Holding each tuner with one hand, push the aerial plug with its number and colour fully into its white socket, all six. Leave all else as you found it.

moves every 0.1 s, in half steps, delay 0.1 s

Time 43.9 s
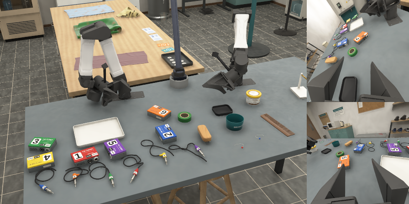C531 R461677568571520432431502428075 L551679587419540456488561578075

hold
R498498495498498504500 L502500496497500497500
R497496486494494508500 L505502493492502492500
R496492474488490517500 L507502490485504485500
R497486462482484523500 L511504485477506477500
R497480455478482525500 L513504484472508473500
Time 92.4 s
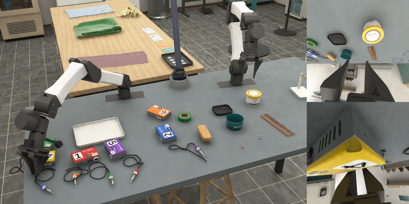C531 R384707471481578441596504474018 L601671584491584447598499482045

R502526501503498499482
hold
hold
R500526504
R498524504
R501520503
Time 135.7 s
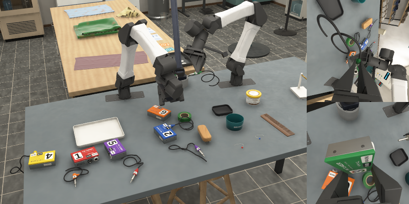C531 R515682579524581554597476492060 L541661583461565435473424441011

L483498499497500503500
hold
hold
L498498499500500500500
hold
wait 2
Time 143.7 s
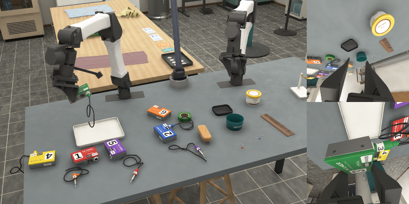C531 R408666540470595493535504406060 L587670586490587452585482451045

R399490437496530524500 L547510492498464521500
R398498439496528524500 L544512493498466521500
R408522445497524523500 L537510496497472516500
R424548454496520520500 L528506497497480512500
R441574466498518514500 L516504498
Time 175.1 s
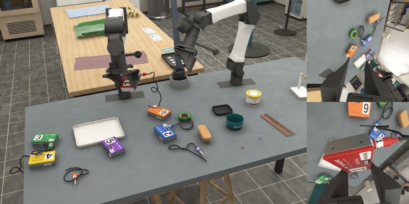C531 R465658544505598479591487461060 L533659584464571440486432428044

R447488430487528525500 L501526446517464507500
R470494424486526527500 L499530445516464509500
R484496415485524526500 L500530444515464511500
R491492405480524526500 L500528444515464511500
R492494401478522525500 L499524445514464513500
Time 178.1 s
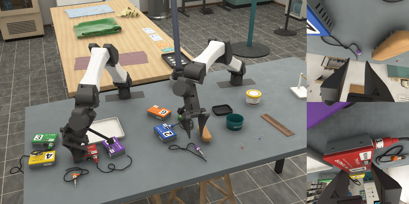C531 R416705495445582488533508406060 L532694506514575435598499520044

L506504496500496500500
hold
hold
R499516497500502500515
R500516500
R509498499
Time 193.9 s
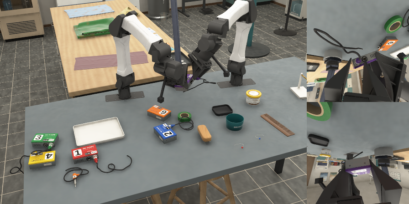C531 R524682585554559560419518556060 L541673593443580518438472427044

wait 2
R502490501 L506494496
R499488497 L517484492497500501500
R492484488499508497500 L530468487
R483478473498520499500 L538454482500500500500
R473468460497530501500 L532456481503502499500
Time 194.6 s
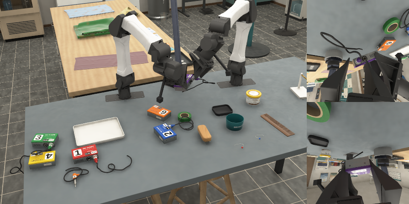C531 R523681584554560559420517557060 L544671592443580518438472427044

R467462451498536504500 L516474487
R464458447500536504500 L501496492
R465456446500538504500 L495506491503500499500
R463460445498538504500 L490506487504500500500
R460464446498538504500 L489506480504498500500
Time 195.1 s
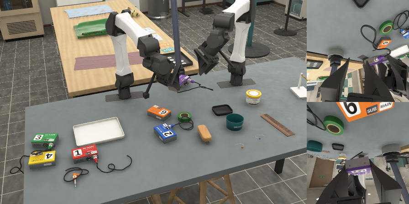C531 R515675572565564541439513578060 L548666589444581519437474427044

R456472444498538504500 L480510476504500500500
R455476442498538504500 L470518474505500498500
R456482440499538502500 L460526466508500497500
R461484440501538503500 L449534461510500498500
R461488440501538503500 L439540454511500496500
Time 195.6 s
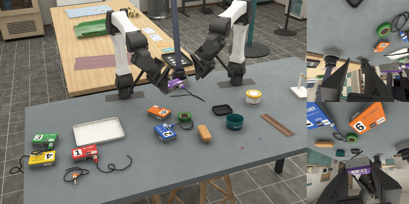C531 R503671558570569518467510594060 L543670583446581523437478426044

R459488439500540504500 L433544448512500497500
R454486439500540504500 L429548443513500495500
R456484440501538503500 L427556441516500494500
R457484438499538502500 L425560442516500494500
R458490436499538502500 L429560443516500494500
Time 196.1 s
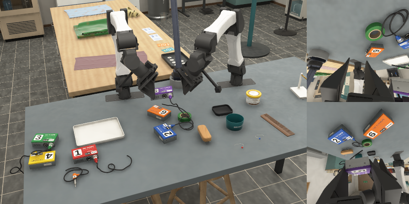C531 R492670545568574496500505600060 L527680570449580531436488424044

R458492436498538504500 L438552452514500493500
R458494436498538504500 L451540462513500495500
R456490435499538502500 L470526478
R455490433499538502500 L486514492
R454488430499540502500
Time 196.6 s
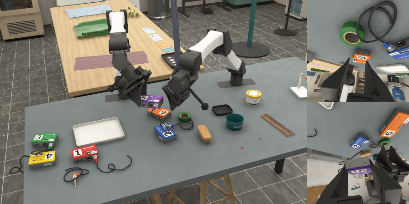C531 R480670532559578478532503595060 L513691559452578539436498423044

R454486430499540502500
R452484429499538502500
R451482431499538502500
R450488433499538502500
R451498438497538501500
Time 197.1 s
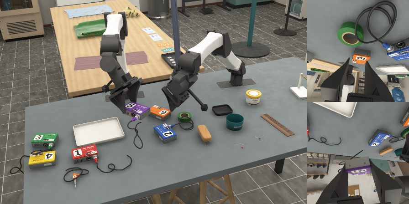C531 R468669517546581464561500579060 L513691558452579539436498423044

R455522442497534501500
R460552450498530499500
R464578456498524499500
R469590461500522500500
R473588471497516501500
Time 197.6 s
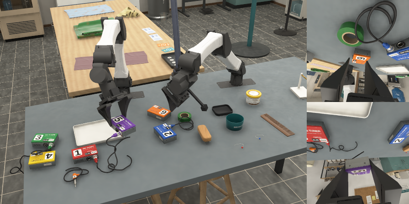C531 R457680507534583456581499559060 L513691558452579539436498423044

R474582489496510500500
R471566512
R467546527492502499500
R470534529
R480530522494500498500
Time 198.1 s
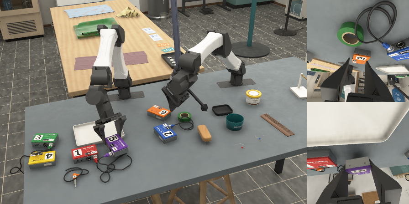C531 R450700508529584455585499552060 L513691558452579539436498423044

R491524507
R496516498
R496512498
R497510501
hold
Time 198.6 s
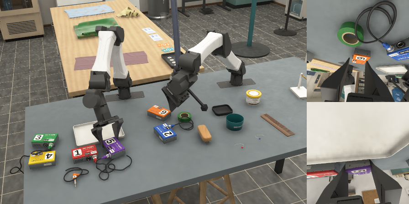C531 R448706511530582452585499552060 L513691558452579539436498423044

R497510503502500501500
hold
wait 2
R497512507504502502515
R495514511506502502500
R491502516
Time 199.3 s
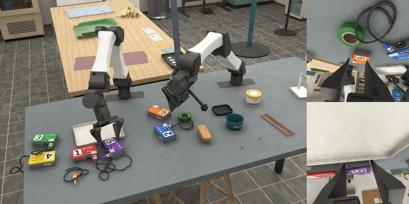C531 R448706512530583453585499552075 L513691558452579539436498423044

R490484519
R483458525
R476436520500502500500
R467438490499510502500
R462452456499516502500
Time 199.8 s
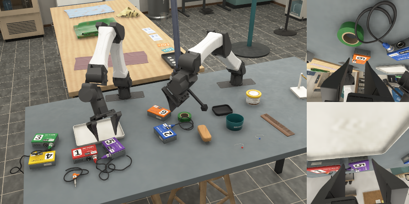C531 R445701516529584454586498551075 L513691558452579539436498423044

R458466430499520502500
R457478418502522501500
R453490410502524501500
R452500408501526503500
R450510409501526503500
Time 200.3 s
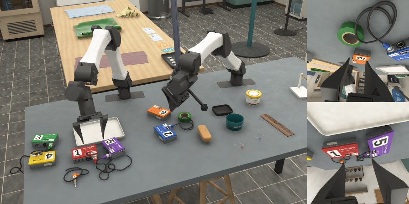C531 R434692500520584450593500537075 L513691558452579539436498423044

R449516406501526503500
R452524410502526501500
R455526411502524501500
R463524428501520503500
R474514450499514502500
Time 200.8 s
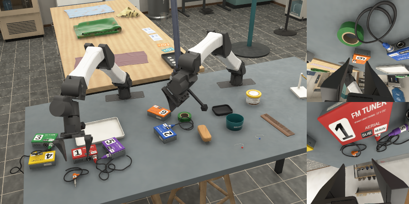C531 R422696475507585448599501515075 L513691558452579539436498423044

R482506475
hold
hold
R498498495497502501500
R496492494
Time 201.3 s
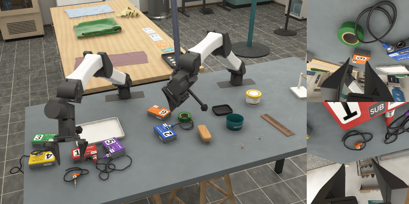C531 R420699471505586449599501511075 L513691558452579539436498423044

hold
hold
hold
R502512501502502501470 L497504503503500499530
R506524502503506499500
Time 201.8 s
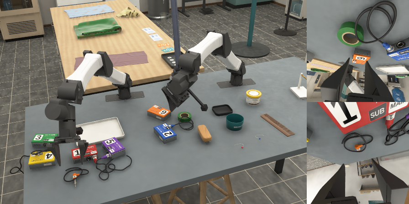C531 R420697470504584446599502510075 L513691558452579539436498423044

R506526501502510501500 L497502501
R510528498504510502500
R508516492501508503500
R505502489497508501500
hold
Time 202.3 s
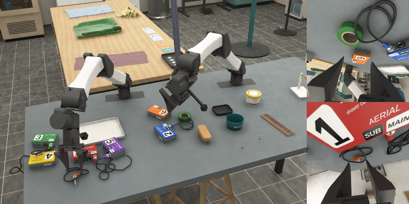C531 R421702469500585448600503504045 L513691558452579539436499423074

hold
R501502498
R501502498
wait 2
R499504493497500501483 L491508501
R497506486496498500500 L482516501500498500500
R499514482496496500500 L471526503
R499520482 L463534506
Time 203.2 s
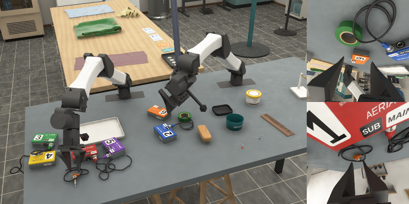C531 R421702468499584446600503502028 L511692558452579539436498423074

R502528486498498499500 L464542513
R502522486 L469546517
R497520492 L476540516
R498516495 L484530513
R503514497 L492518508
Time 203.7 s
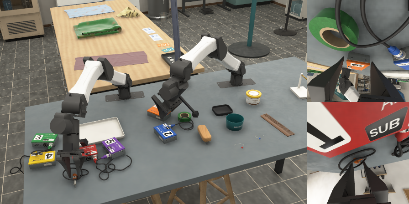C531 R420706465500583444600503503028 L503701561451578538436498423074

hold
L499504502
hold
R502514501503500499490 L500502500500500500460
R502514501503500499490 L497498501499500502460
R501512503503500499481 L494496504501502503460
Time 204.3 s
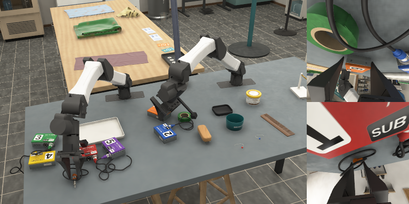C531 R421706464500583444600503504019 L502702561451578538437498423073

L497496503501500503490
R503510503 L496494505501500503490
R502506510504500500500 L496490500499500502490
R503502519506500501500 L496482500
R503498538513500499500 L496464498
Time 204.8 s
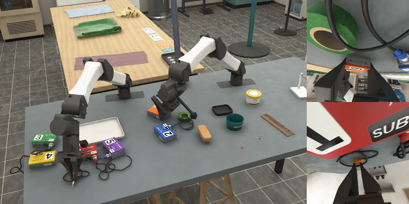C531 R421706464500583444600503504012 L502702562451578538436498423060

R510496552520500500500 L494448498
R513496560526500500500 L494448499
R503492558526502500500 L495458502501502503500
R501482548520502500500 L497476503
R504474537513500501500
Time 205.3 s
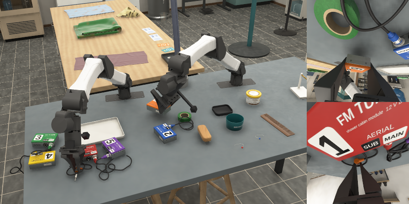C531 R421705474499590456600503503012 L502694561451578538436498423060

R505474535513500501500
R501468533511500500500 L496492500
R498458536506500501500
R499448537504500502500
R498440534502500501500
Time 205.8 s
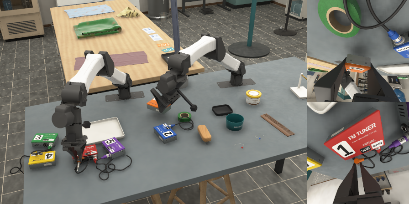C531 R422699482499593464600502503012 L502693561452579539436499423060

R498436530500500500500
R499436523498500499500
R499440513496500500500
R499454502
hold
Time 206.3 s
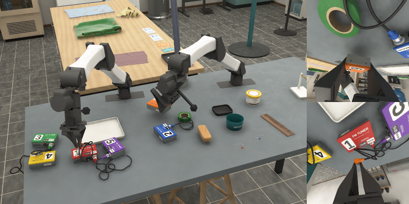C531 R422687488499594465600502502012 L502693561452579539436499423060

hold
R497496501
hold
hold
hold
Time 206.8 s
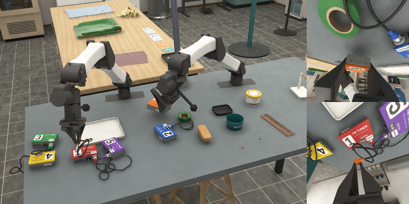C531 R422684488499593464600502503012 L502693561452579539436499423060

hold
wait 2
R512482507498498499500 L502488496500494504500
R527466518497496497500 L509482493499486506500
R541446537496494494500 L517476496499476506500
R558440553495492491500 L524470495499470508500
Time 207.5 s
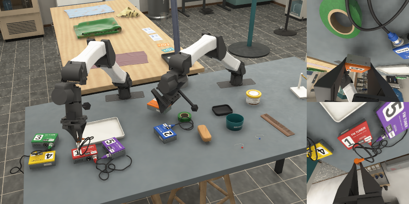C531 R425682490500593463600501504012 L504693561450578537439499420060

R573450568496490489500 L528466495499466508500
R580472578494490489500 L531466494499464508500
R581490580495490487500 L532468496499464508500
R583500581497490488500 L535472500499464508500
R582506577497490488500 L538476503497464507500
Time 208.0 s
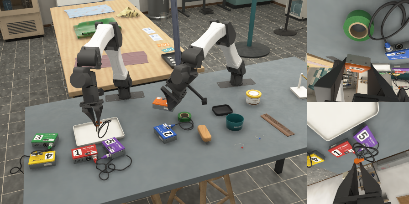C531 R441672505511590457599494512012 L511689559439577520465497406060

R583506581495490487500 L540478502497464507500
R581504585493490486500 L544476504497464507500
R582504587495488487500 L550474506496464509500
R585506586495488487500 L554474510494464508500
R586508585495490487500 L556474511494464508500
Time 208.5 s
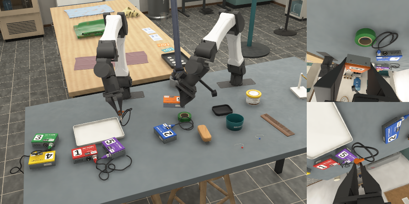C531 R461674524524586454596484521012 L523686561434575500495495400060

R581506585495490487500 L557476514495464507500
R579504584495490487500 L560478517495464507500
R578506583494490489500 L562478522493464506500
R578508583494490489500 L564478523492464508500
R579508584494490489500 L564478523492464508500
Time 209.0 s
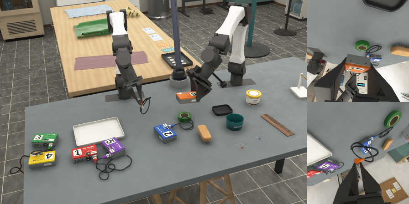C531 R481676544537580453592476531012 L539683566436573477526494404060

R582506583495490487500 L563480520493466506500
R586506583495490487500 L552482516494472504500
R591506582495490487500 L539484510494480504500
R594510581497490488500 L520486504
R590514580497492488500
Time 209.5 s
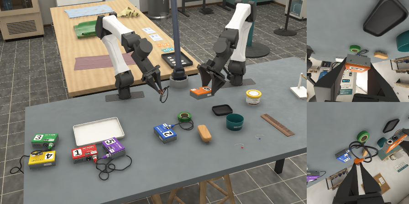C531 R502678565551573454585467542012 L553681572443571460550492414060

R586516578497492488500
R581518574497492488500
R571518552498494490500
R558516527497494492500
R540506498
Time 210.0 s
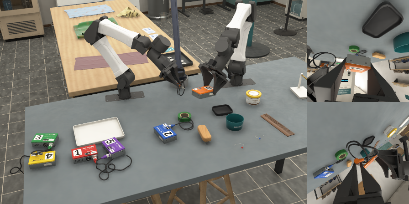C531 R522681582561566457577460549012 L555680572443571459551492414060

R526498481
R514494482499500497500
hold
hold
hold
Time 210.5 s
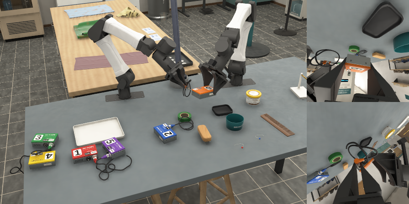C531 R528682581563565458576459551012 L555680572443571459551492414060

hold
R506496492
R509496484
R510494476
R512492472501498498500
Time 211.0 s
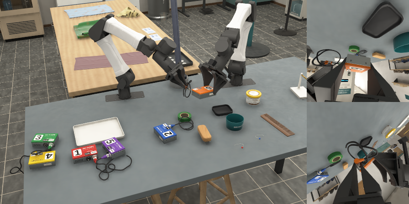C531 R528683579563565458576459551012 L555680572443571459551492414060

R517490470
R521492472
R518492477
R512494481
R509494489
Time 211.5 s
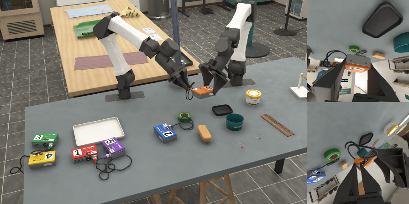C531 R531682574563565458576459551012 L555680572443571459551492415060

hold
hold
L495490496496500505500
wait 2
R507490494
R509490495495502496500
R509490495
hold
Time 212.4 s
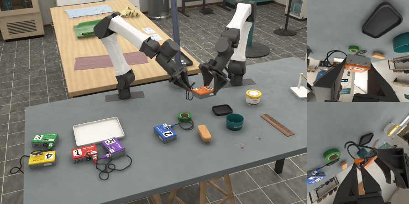C531 R532682574563566459576459551012 L555681572443571459552492415060

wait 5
R507488499
R506488502
R504490502496500494500
R505492498
R506496496
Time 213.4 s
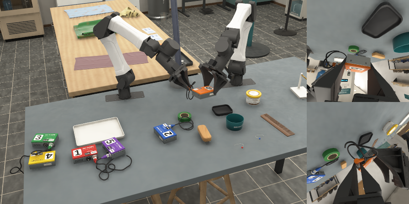C531 R532681574564564458575459551012 L555681572443571459552492415060

R507496494
R507496494
hold
hold
hold
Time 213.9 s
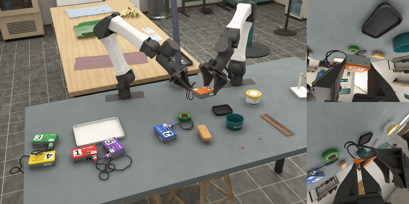C531 R532682574564564458576459551012 L554681573443571459551492415060

hold
R511482485493504495500 L486492507502506505500
R515470474489506491500 L477496523508512508500
R524446449481512483500 L470504550517520512500
R533420427472516473500 L459514580529532514500
R541390404463524465500 L450520611540542519500
R545366389455528457500 L445524638549548519500
R550352378451532453500 L444526652556552522500
R549350375450532450500 L444524657559554521500
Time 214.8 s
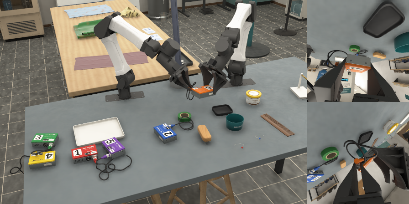C531 R533681572564563456576459550012 L553680574441571461549494413060

R545372395455526457500 L451520629549546519500
R541400420464520467500 L459514596535536515500
R532426440472514475500 L466510568525526513500
R525450463481510483500 L476502542514516508500
R513474484491504490500 L487496514504506506500
R503494503499500497500 L498490490495498502500
R501496507501498498500 L497488486492498503500
hold
R501498503
hold
L497488488
hold
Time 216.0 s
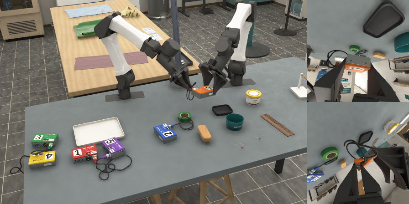C531 R533682573564564458575459552012 L554680573442571459551492414060

R502496505501500498510
R500496504
R498496504
R495492507
R489488515
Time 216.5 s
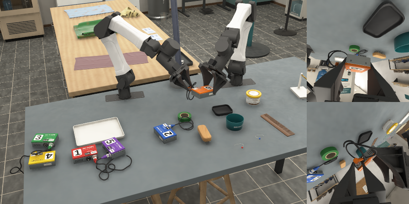C531 R533681573564564457575459552022 L554680573442571459551492415060

R479488524504500502500
R476492531506500502500
R478498530505500504500
R483504525505500504500
R489504515
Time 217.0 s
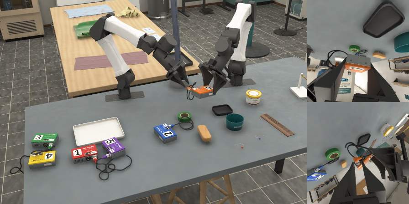C531 R529679578564566459575459551022 L554680573442571459551492415060

hold
hold
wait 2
R499510502501502503486
R502518501
R506526502
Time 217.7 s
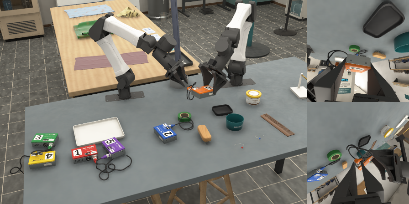C531 R528679580563567460576459550007 L554680573442571459551492415060

R507528503502502501500
R511524500
R512518492502502501500
R511508489
R509500489
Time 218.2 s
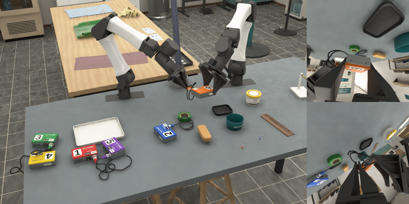C531 R530685579562568460577459549005 L554680573442571459551492415060

R509494489
R511492485497500497500 L494490493497500503500
R519474467489506489500 L481498524506512507500
R531452442480512481500 L470508559518522510500
R540428421471518472500 L459516591529534514500
